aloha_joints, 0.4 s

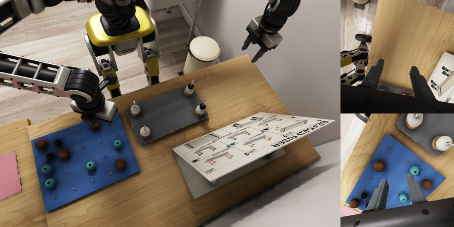R joints 104 53 -108 114 -85 80 -79, 406 -212 126, 1 0 -100, 67 74 1, 36. L joints 86 78 -76 112 -87 100 126, 377 370 175, 0 0 -100, 100 4 0, 53. Torso joints 432. Base. Camera 682 -173 740, -32 26 -91, 42 90 11
[1.495, 1.369, -1.324, 1.949, -1.519, 1.737, 2.195, 0.48, 1.822, 0.916, -1.883, 1.983, -1.481, 1.404, -1.376, 0.33, 0.432, 0.000, 0.000, 0.000]

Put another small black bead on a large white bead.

[1.496, 1.369, -1.324, 1.949, -1.519, 1.739, 2.196, 0.48, 1.798, 1.197, -1.967, 1.998, -1.574, 1.366, -1.817, 0.33, 0.431, 0.000, 0.000, 0.000]
